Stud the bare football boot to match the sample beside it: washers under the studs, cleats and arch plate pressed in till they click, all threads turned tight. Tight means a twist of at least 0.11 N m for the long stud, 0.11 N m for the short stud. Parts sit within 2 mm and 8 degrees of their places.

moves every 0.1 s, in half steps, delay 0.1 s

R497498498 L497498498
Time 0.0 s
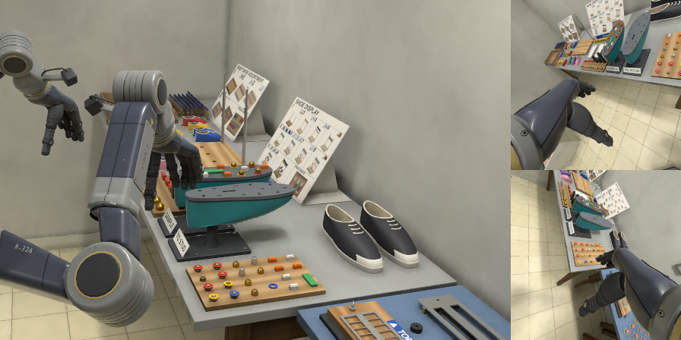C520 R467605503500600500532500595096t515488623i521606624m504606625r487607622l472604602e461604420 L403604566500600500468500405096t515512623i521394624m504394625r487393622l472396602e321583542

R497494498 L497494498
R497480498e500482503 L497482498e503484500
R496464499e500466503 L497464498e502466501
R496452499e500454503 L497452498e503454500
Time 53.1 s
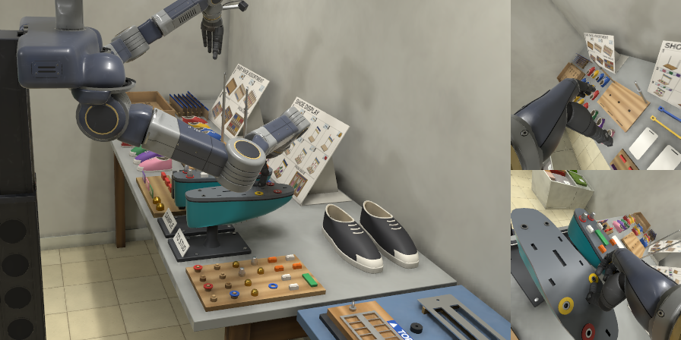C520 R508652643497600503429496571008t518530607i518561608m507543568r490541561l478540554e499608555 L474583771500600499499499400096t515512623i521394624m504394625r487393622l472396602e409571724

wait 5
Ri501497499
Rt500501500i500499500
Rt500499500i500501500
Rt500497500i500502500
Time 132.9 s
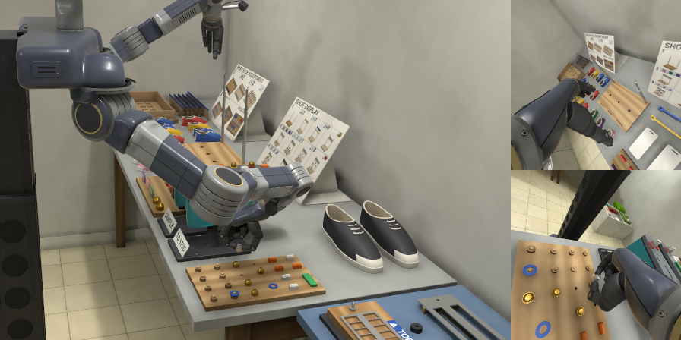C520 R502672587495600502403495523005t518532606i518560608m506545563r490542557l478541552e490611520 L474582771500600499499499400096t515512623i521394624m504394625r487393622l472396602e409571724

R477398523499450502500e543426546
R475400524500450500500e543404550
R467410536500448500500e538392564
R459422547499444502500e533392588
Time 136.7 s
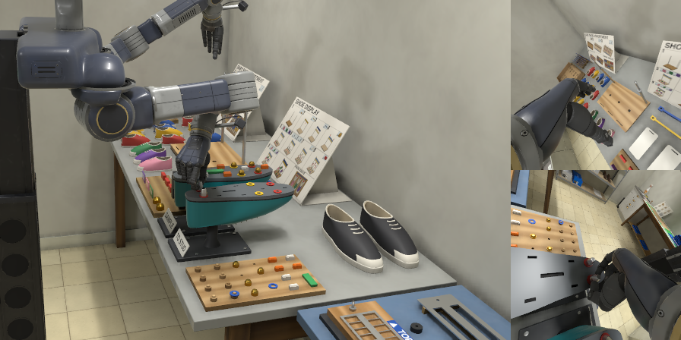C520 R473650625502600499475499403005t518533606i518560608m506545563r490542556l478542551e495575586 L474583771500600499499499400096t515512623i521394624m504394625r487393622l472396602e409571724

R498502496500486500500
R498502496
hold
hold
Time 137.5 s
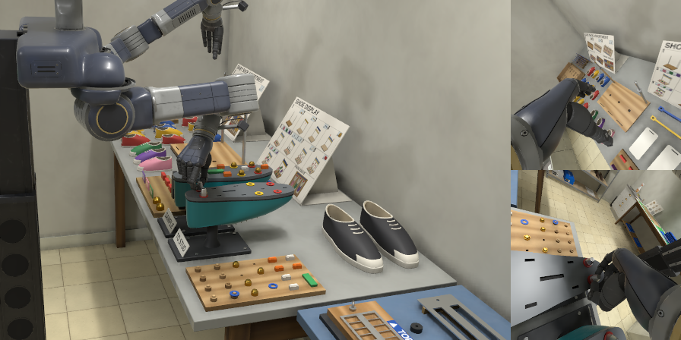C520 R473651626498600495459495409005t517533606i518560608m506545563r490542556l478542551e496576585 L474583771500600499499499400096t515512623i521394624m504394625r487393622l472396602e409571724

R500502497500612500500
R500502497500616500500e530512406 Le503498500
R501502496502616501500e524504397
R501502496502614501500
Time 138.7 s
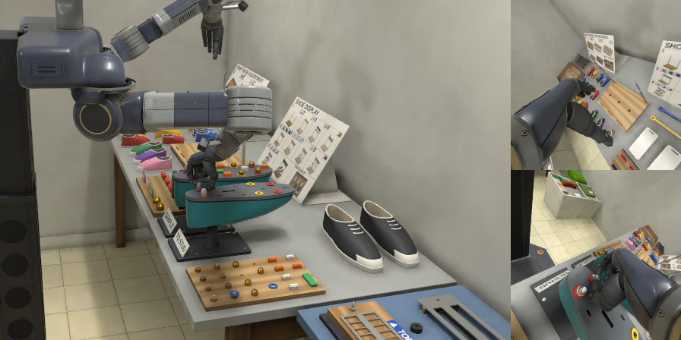C520 R474651626496600503425495566005t517533606i518560608m506545563r490542556l478542551e502573538 L474583771500600499499499400096t515512623i521394624m504394625r487393622l472396602e409571724

R495500497500496500500t501506497i501493497
R495500497500486500500t500502499i500498499
R493502495500464500500t500499500i500501500
R494502498500442500500t500497501i500502500e509526553
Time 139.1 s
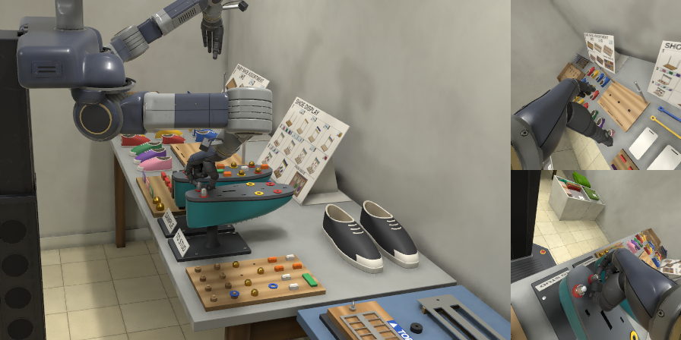C520 R474651626496600503420495560005t516533606i518560608m506545563r490542556l478542551e502574539 L474582771500600499499499400096t515512623i521394624m504394625r487393622l472396602e409571724

R494500498499418502500t500496500i500503500
R494500498500400500500e503522606
R496500499500392500500
R497498498498388499500e485506617
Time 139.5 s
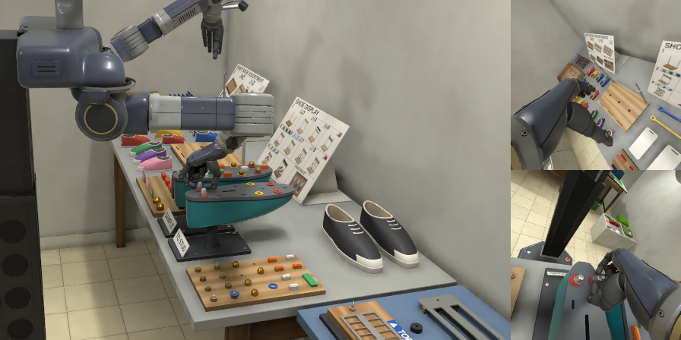C520 R473651626495600500401495491011t517528606i518564608m506545563r490542556l478542551e504580559 L474583771500600499499499400096t515512623i521394624m504394625r487393622l472396602e409571724

R496498495498388499500i499501500m500499504r500498502l500499501e476496616
R496498495500388500500t501501500m500499506r500498506l501498505e470488604
R497498493500390500500i500501500m500500507l500499504
R499498494498394499500m500500506l501498504e469486571
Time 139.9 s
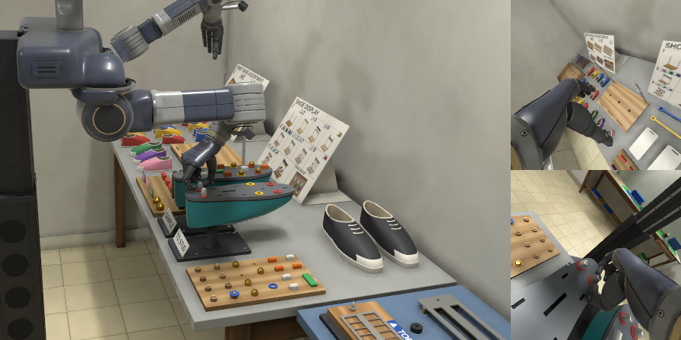C520 R473651626496600497432495427010t517529606i517564608m506544567r490540560l478540554e500579576 L474583771500600499499499400096t515512623i521394624m504394625r487393622l472396602e409571724

R498498496498412499500m500500505r500500502l501498503
R498498496498434499500r500500502l501499503
R500500497498464499500m500500502r500500502
R500500497501488498500r500500502
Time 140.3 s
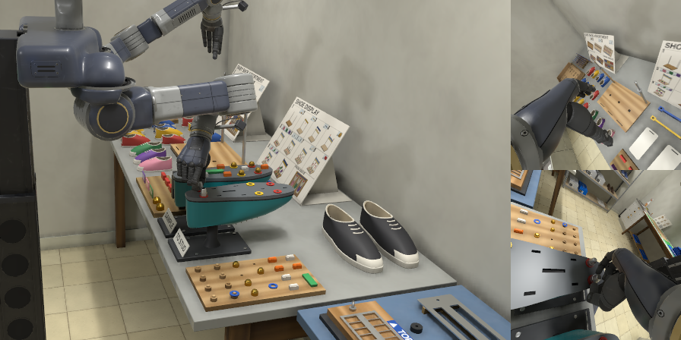C520 R473651625499600494484494401010t517529606i518565608m506544573r490540563l479539558e495577587 L474583771500600499499499400096t515512623i521394624m504394625r487393622l472396602e409571724

Rm500500501r500500502l500500501
R500498497500500500500l500500501
hold
hold
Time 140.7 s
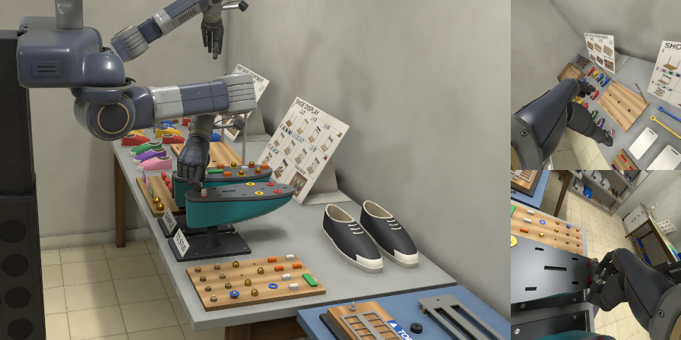C520 R473651625499600495486495401010t517529606i518565608m506543574r490540566l479539559e494577588 L474583771500600499499499400096t515512623i521394624m504394625r487393622l472396602e409571724

Rt500504500i500495500
R498500496500502500500t500505500e498494503
R498500496500504500500i500494500
R500498497500508500500t500498500i501494500
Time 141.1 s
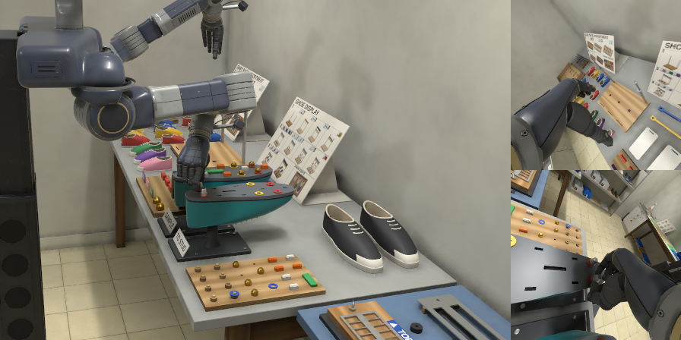C520 R473651625499600494485494401006t517532607i518561609m506543574r490540566l479539559e494576588 L474582771500600499499499400096t515512623i521394624m504394625r487393622l472396602e409571724

R500500497500512500500t501501498i501496498
R500500497501520498500t501505497i501494496m500500497r500500497l500501498
R498500499501536498500t501510495i501492494l501500497
R500500500500556500500t501509496m500500497r500500497l501501497e513510475
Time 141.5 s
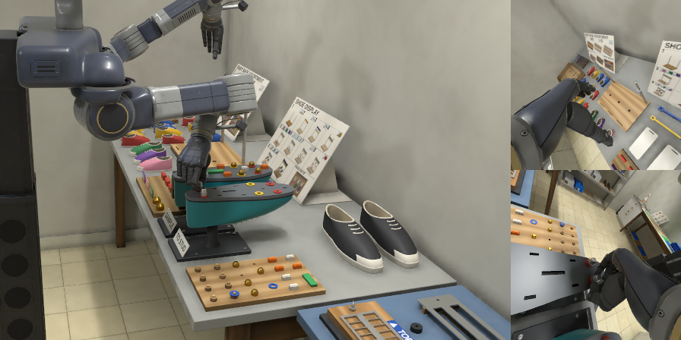C520 R473651625499600495473495404005t517532606i518559608m506544572r490540564l478539558e495576587 L474582771500600499499499400096t515512623i521394624m504394625r487393622l472396602e409571724

R500500500502580501500i502492496m500500497r500500497l501501498
R500498497502596501500t501505498i501494497m500500497r500500497l501500498e527514438
R500498497500604500500i501493497m500500497l500500498e527510424
R500500497500608500500t501507497i501492496m500500497r500500497l500500498e525504410
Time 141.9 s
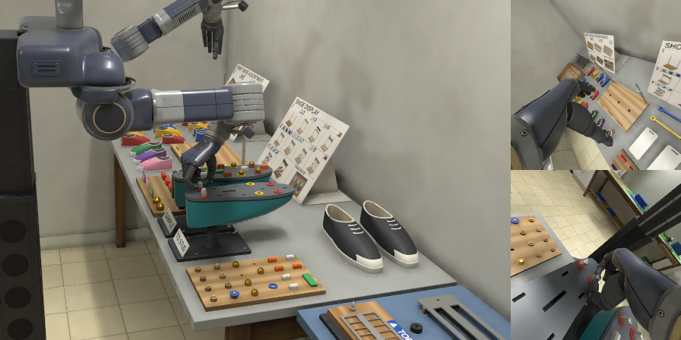C520 R473651626496600497422495438004t517532606i518560608m506544569r490540561l479540555e499579577 L474583771500600499498499400096t515512623i521394624m504394625r487393622l472396602e409571724

R500500497500610500500t501508497i502491496m500500497l500500498
R500500497500608500500t501509496i502490495m500500497r500501497l500501498e514500387
R500500497503606500500m500500497l500501498e505488393
R499500494503602500500m500501498
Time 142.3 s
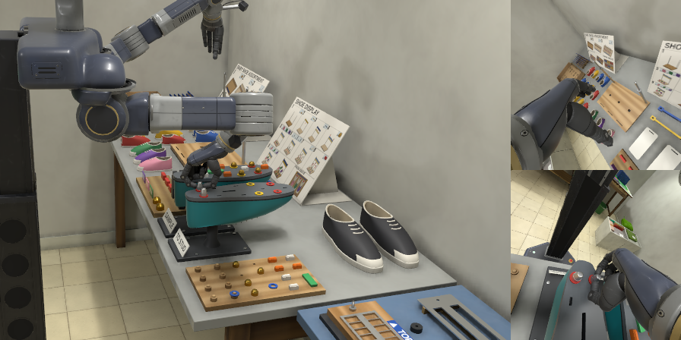C520 R474651626495600500401495514004t517532606i518560608m506544565r490541558l479540553e504580556 L474582771500600499499499400096t515512623i521394624m504394625r487393622l472396602e409571724

R498500496502586501500r500501499l500501499e492476418
R498500496502562501500
R495500497500534500500
R495498497m500501499r499502499
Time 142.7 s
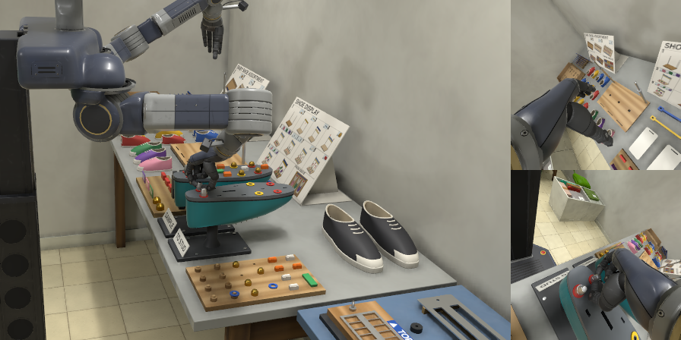C520 R474651626496600503425495565005t517532606i518560608m506545563r490542556l478542551e503574539 L474582771500600499499499400096t515512623i521394624m504394625r487393622l472396602e409571724

hold
hold
R495500497501494498500t502507496i501492496
R495500497501484498500t501502499i501497499
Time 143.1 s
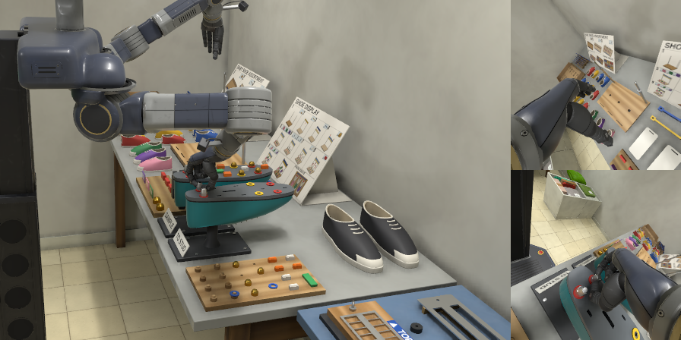C520 R474651626496600503426495567005t516532607i518560608m506545562r490543556l478542551e502574538 L474583771500600499499499400096t515512623i521394624m504394625r487393622l472396602e409571724

R495500497500464500500t500499500i500501500r500499500e506518529
R494500498500442500500t500497501i500502500
R494500498500418500500t500496500i500503500e508528575
R497500498500398500500i500503500e503520606
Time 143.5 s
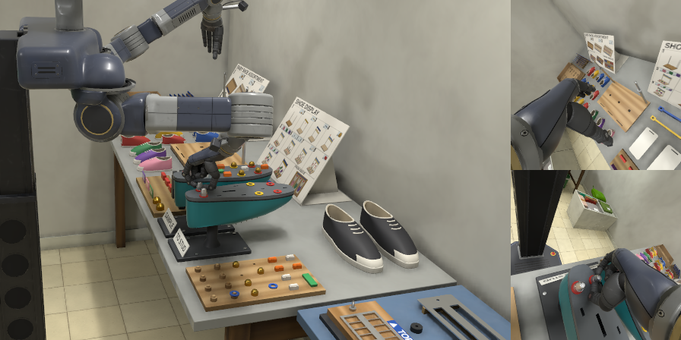C520 R474651626495600502408495540008t517530607i518561609m506545562r490542556l478542551e503577543 L474582771500600499499499400096t515512623i521394624m504394625r487393622l472396602e409571724

R496500499500390500500
R494500498500388500500t500501500i499502500m500499505r500499504l501498502e485504617
R496498495500386500500t500501500i499501499m500498507r500499503l500499503
R499498494500386497500m500498507r500499507l501498506e471494602
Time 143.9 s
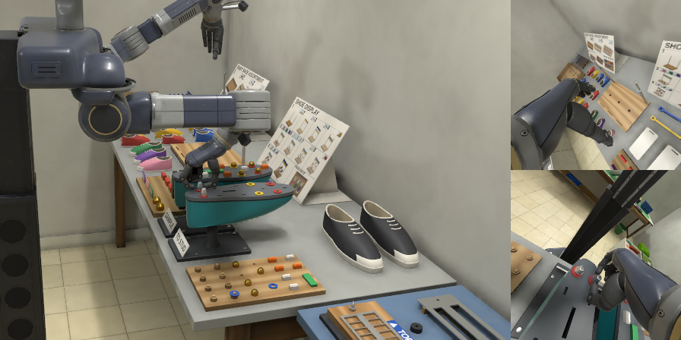C520 R473651626495600498408495461011t517529607i518565609m506545565r490541558l478541552e503580565 L474583771500600499499499400096t515512623i521394624m504394625r487393622l472396602e409571724

R497500493500388497500m500499507l500499504e468486590
R498498496498394499500t501500500m500500505l500500502
R498498496498412499500r500500502l500500502e473486555
R500498497500434500500r500500502
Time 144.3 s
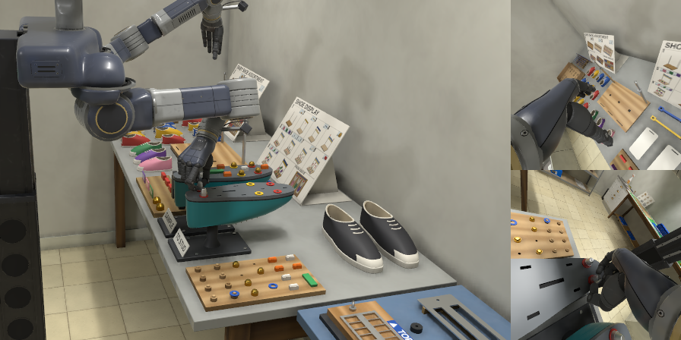C520 R473651625498600495464495407010t517529607i517565608m506543573r490541563l478540557e497578584 L474583771500600499499499400096t515512623i521394624m504394625r487393622l472396602e409571724

R501498496500462500500r500500502l501499502
hold
Rm500500501
Rl500500501
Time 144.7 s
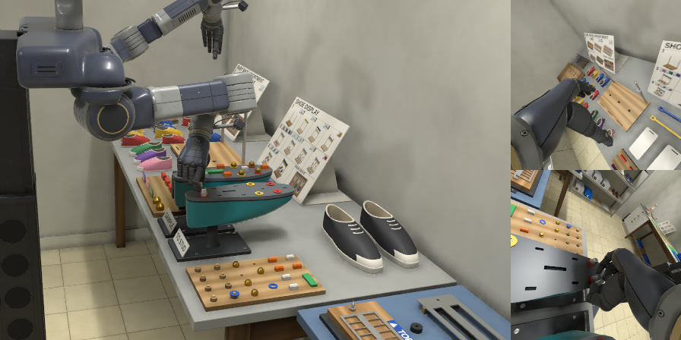C520 R473651625499600495487495401010t518529607i517565608m506543574r490541565l479539559e495576588 L474582771500600499499499400096t515512623i521394624m504394625r487393622l472396602e409571724

Rt500504500i501496500
R497500498t500505500i501495500
R497500498500502500500i501495500
R500500497500506500500t500498500i500495500
R500500497500508500500t500500499i500498499
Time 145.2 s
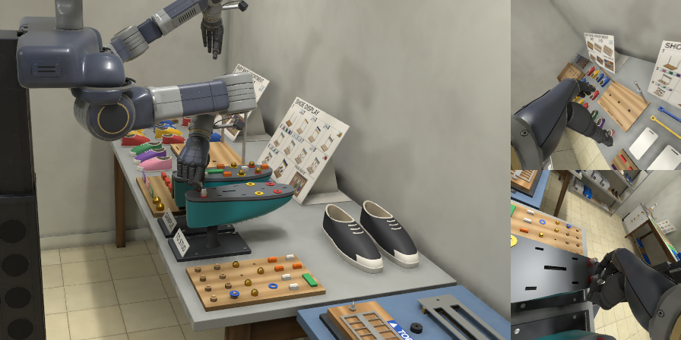C520 R473651625499600494486494401006t518532607i518561608m506543574r490541566l478539560e494576588 L474583771500600499499499400096t515512623i521394624m504394625r487393622l472396602e409571724

R500500497501512498500t501504497i501495497m500500497r500500498l501501498
R498500499501518498500t501509495i502493495r500500497e501500498
R498500499500536500500t501509496m500500497l501500497
R498500499500556500500t501509496i501491496m500500497r500500497l501500497
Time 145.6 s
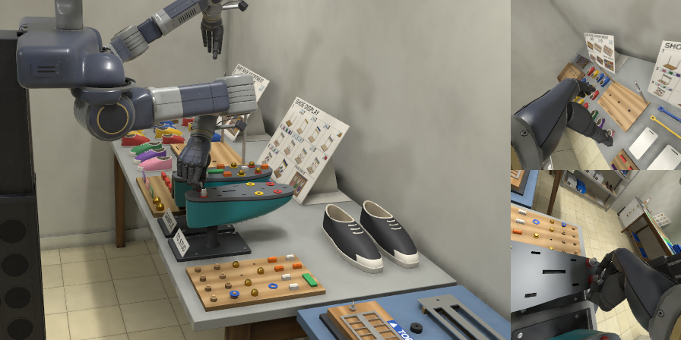C520 R473651625499600495477495403005t518532606i519560607m506543572r490541564l479540558e495577587 L474583771500600499499499400096t515512623i521394624m504394625r487393622l472396602e409571724

R498500499502580501500m500500497r500500497e521514456
R498500499502596501500m500500497l500500498
R498500499500604500500m500500497r500500497l500500498e529510422 Le503498500
R500500497500608500500e525502410
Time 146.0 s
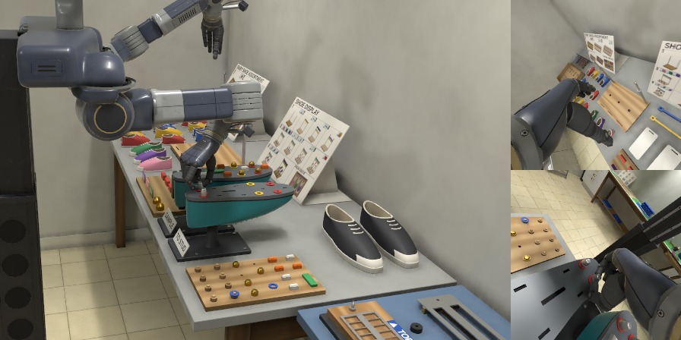C520 R473651626496600496428495430004t518532606i518560608m506543569r490541561l479540555e499580577 L474582771500600499498499400096t515512623i521394624m504394625r487393622l472396602e409571724

R500500497500610500500m500500497r500501497l500501498
R500500497500608500500e514502387
R500500497503606500500m500500497r500501498l500501498e505492393
R500500497503602500500e497478402
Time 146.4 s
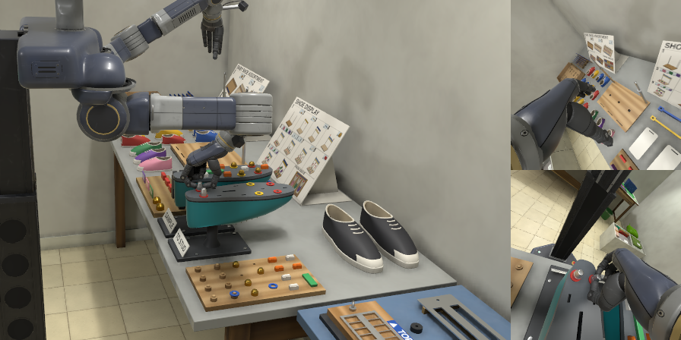C520 R474651626495600499400495505004t518532606i518560608m507543565r490541558l479540553e504580556 L474582771500600499499499400096t515512623i521394624m504394625r487393622l472396602e409571724

R498500496500584500500
R498500496500562500500m500502499r499501499l500501499
R497500498500534500500
hold
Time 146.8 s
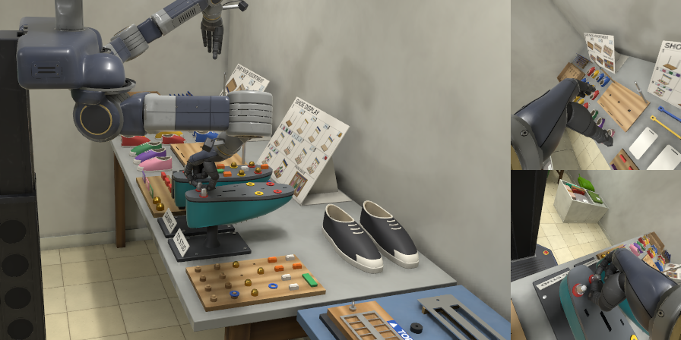C520 R474651626496600503422495563005t518532606i518560608m507544563r490542557l478541551e503575539 L474582771500600499499499400096t515512623i521394624m504394625r487393622l472396602e409571724

hold
R497500498501494498500t500507497i501493497r500501500
R497500498501484498500t500502499i500498499r500501500
R496500499500462500500t500499500i500501500r500499500e507516532
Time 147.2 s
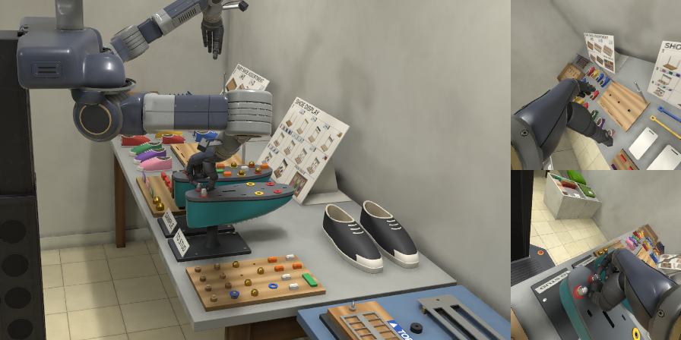C520 R474651626496600503425495566005t518532606i518560608m506545563r490542556l478542551e502575537 L474582771500600499499499400096t515512623i521394624m504394625r487393622l472396602e409571724

R496500499500442500500t500497500i500502500r500499500
R496500499500418500500t500496501i500503500e508524582
R496500499500398500500
R494500498500390500500t500499500i500503500m500500501l500500501e495512614
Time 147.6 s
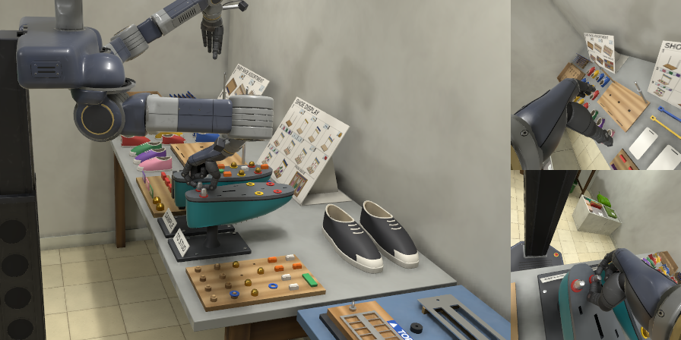C520 R474651626495600502405495531009t518530607i518562608m506545563r490542556l478542551e504579548 L474582771500600499499499400096t515512623i521394624m504394625r487393622l472396602e409571724

R495500497500388500500m500499505r500498503l500499501e485500617
R496498495500386497500m500499506r500499506l501498505
R497498493500386497500m500500506l501499503e471494602
R497500493498388499500m500500506r500500503l501499505e468488590
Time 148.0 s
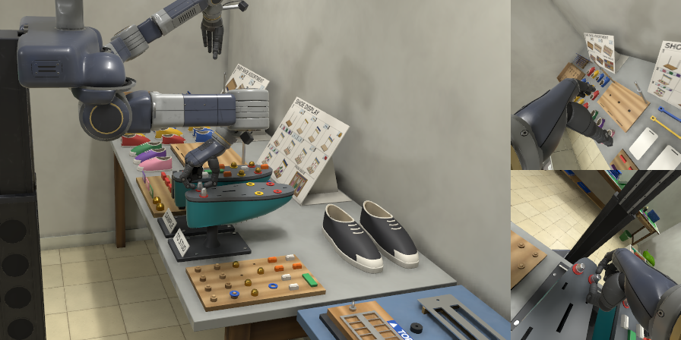C520 R473651626495600498413495451011t518528607i518565608m507544567r490540559l478541553e501580571 L474583771500600499499499400096t515512623i521394624m504394625r487393622l472396602e408571724

R499498494498394499500m500499505r500500502l500499504e469482571
R498498496498412499500r500500502l500499504
R500498497498434499500r500500502l500500502e481484533
R500500497500464500500m500500501r500500502
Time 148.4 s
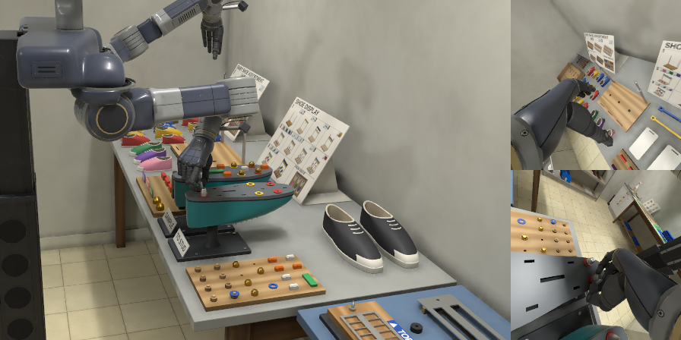C520 R473651625498600495470495405011t518528607i518565608m506544573r490540563l478539558e496578586 L474583771500600499499499400096t515512623i521394624m504394625r487393622l472396602e409571724

R500498497500488500500r500500502l501500501
hold
hold
Rt500505500i500496500
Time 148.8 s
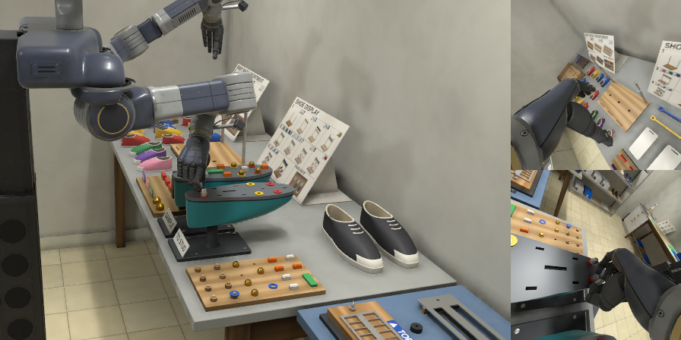C520 R473651625499600495486494401011t518528607i518565608m506544574r490540566l479539560e494576588 L474582771500600499499499400096t515512623i521394624m504394625r487393622l472396602e409571724

R498500496501502498500i500495500
R498500496500504500500i500495500
R498498496500508500500t500498500i501495500
R500498497500512500500t500501498i501497498l500500499
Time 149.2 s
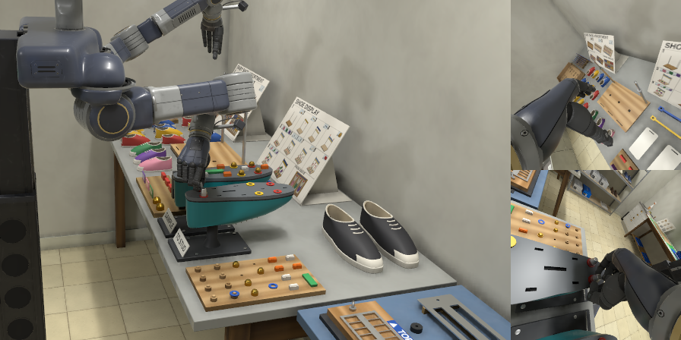C520 R473651625499600494484494401006t518532607i518561608m507544574r490540566l479539560e494576588 L474583771500600499499499400096t515512623i521394624m504394625r487393622l472396602e409571724

R500500497500518500500t500505496i501494496m500500497r500500497l500500497
R498500499500536500500t500510495i501492495
R498500499500556500500t501508496i501493496m500500497r500500497l501500497e513510475
R498500499501580498500t501510496i502491496m500500497r500500497l501501497
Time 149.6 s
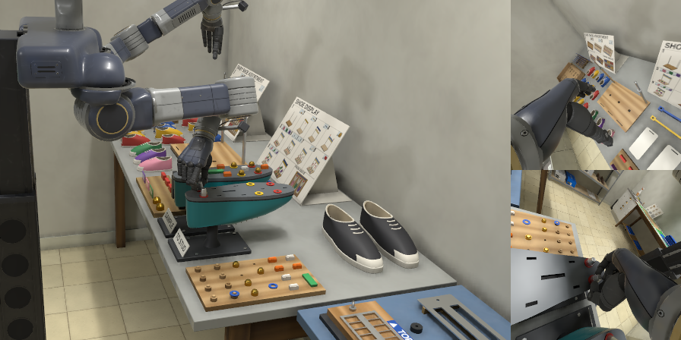C520 R473651625498600494463494407005t518532606i518560607m507544572r490540563l479539557e496578586 L474583771500600499499499400096t515512623i521394624m504394625r487393622l472396602e409571724

R498500499501598498500t501509496m500500497e526514440
R498500499502604501500m500500497r500500497l500500498e527510421
R501500498502608501500m500500497r500501497l500500498
R501500498500608500500e522506397 Le501500498
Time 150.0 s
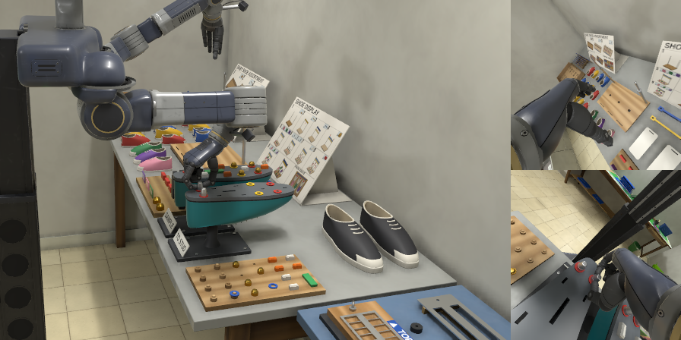C520 R473651626496600497411495455005t518532606i519560608m507544568r490540560l479540554e501580573 L474582771500600499499499400096t515512623i521394624m504394625r487393622l472396602e408570724

R500500497500608500500m500500497r500501497l500501498e513496389
R500500497501606498500e505490390 Le508506499
R500500497503602500500e497482394
R500500497502584501500m500501498r500501499l500501499
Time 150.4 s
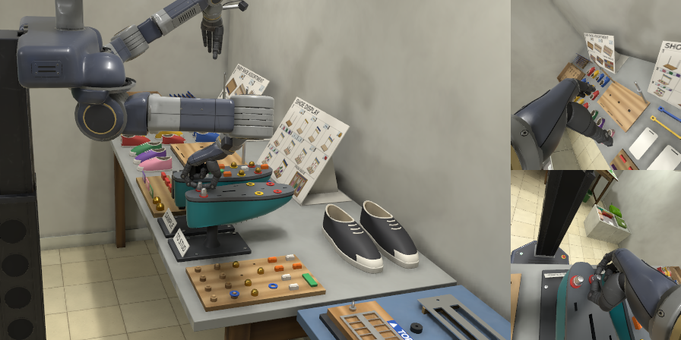C520 R474651626496600501406495533005t517532606i519560608m507544565r490541557l478541552e504579550 L474582771500600499499499400096t515512623i521394624m504394625r487393622l472396602e409571724

R498500496502562501500e491478447
R497500498500534500500
R497500498500512500500
hold
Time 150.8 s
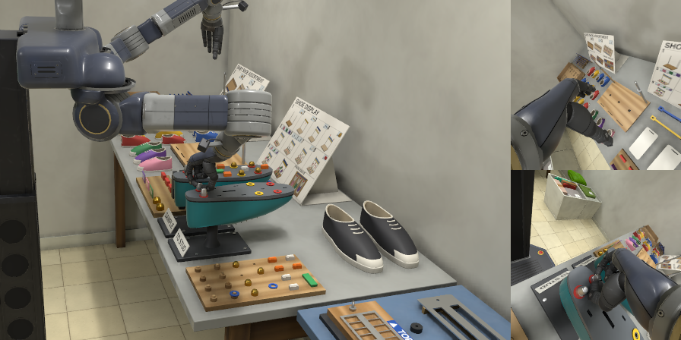C520 R474651626496600503426495567005t517532606i519560608m507545563r490542556l478542551e502575538 L474582771500600499499499400096t515512623i521394624m504394625r487393622l472396602e409571724

hold
R497500498501492498500t502507497i501493497r500501500
R497500498501484498500t500502499i500497499
R497500498498466499500t500499500i500501500r500499500
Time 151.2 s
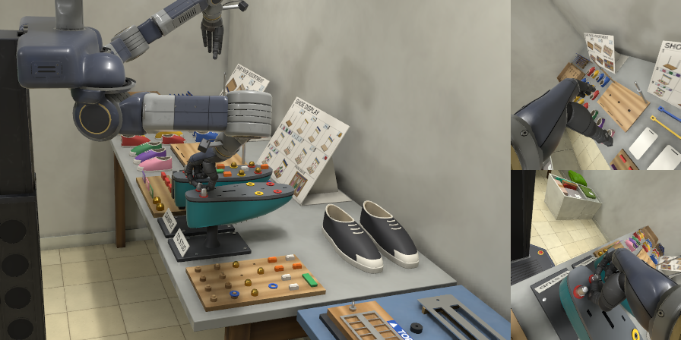C520 R474651626496600504424494565005t518532606i519560608m507545563r490542556l478542551e502575537 L474582771500600499499499400096t515512623i521394624m504394625r487393622l472396602e409571724

R496500499498446499500t500497501i500502500r500499500e508522550
R496500499500424500500t500496500i500503500e508522575
R496500499500408500500t499497500i500503500e504520594
R497500498500400500500e498514606
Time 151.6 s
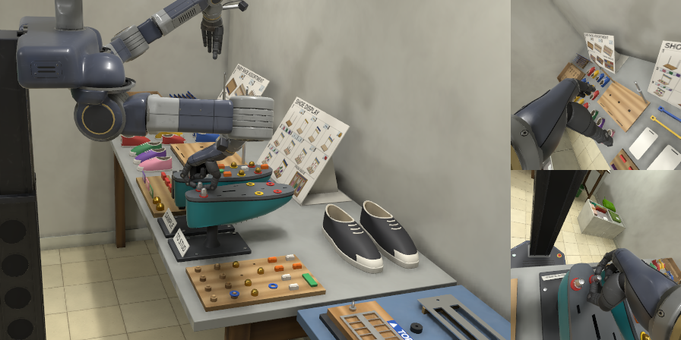C520 R473651626495600501403495524010t518529607i519563608m507545563r490542556l478542551e504579547 L474582771500600499499499400096t515512623i521394624m504394625r487393622l472396602e409571724

R495498497500396500500t500501500m500499504r500500503l500499501e489506608
R495498497500394500500t500501500i499501500m500499507r500499504l501498505e482500605
R498498496498394499500m500498507l500499504e474494602
R499498494500398497500m500500506r500499506l500499503e471488592
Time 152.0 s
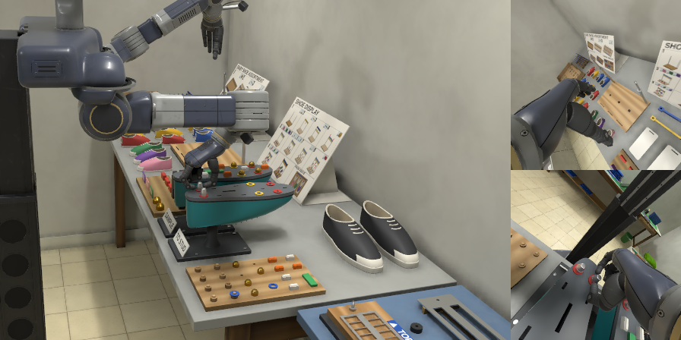C520 R473651626495600498414494450010t517529607i518565608m507543568r490541559l478540554e502581569 L474583771500600499499499400096t515512623i521394624m504394625r487393622l472396602e409571724

R498498496500404497500m500500504l500500502
R499498494498420499500i500500499m500501503r500500504e476490554
R498500496500440500500l501500502
R500498497500466500500r500500502
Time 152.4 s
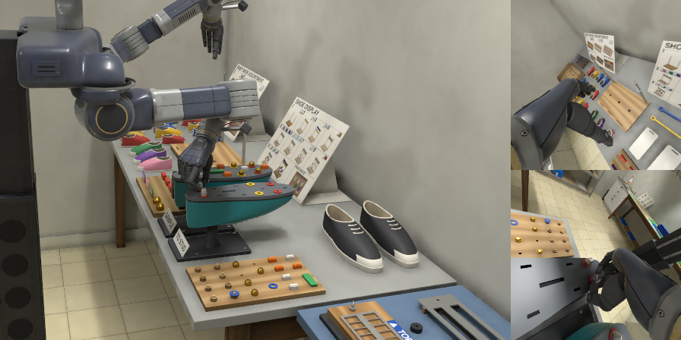C520 R473651625498600495462494408010t517529607i518565608m507543573r490540565l478540557e497579584 L474583771500600499499499400096t515512623i521394624m504394625r487393622l472396602e409571724

Rl500500502
hold
hold
R498500496t500504499i500496500
R498502496501502498500t500505500l501499501
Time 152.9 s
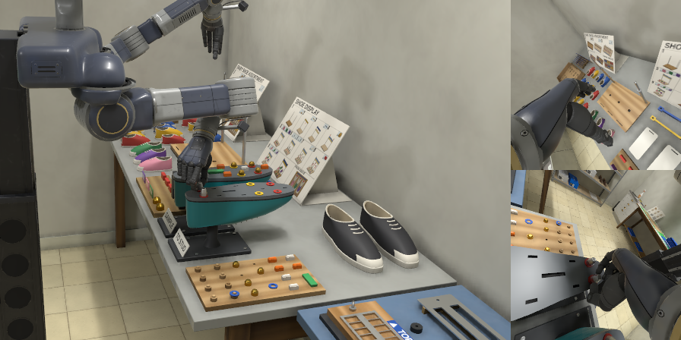C520 R473651625498600495471494404010t517529607i518565607m507544574r491540566l478540559e496578586 L474583771500600499499499400096t515512623i521394624m504394625r487393622l472396602e409571724

R498502496501504498500i500495501
R500500497500508500500t500498500i500495500
R500500497500512500500t500500499i500499499e500498500
R500500497500520500500t501504497i501496497m500500498r500500497l500501498
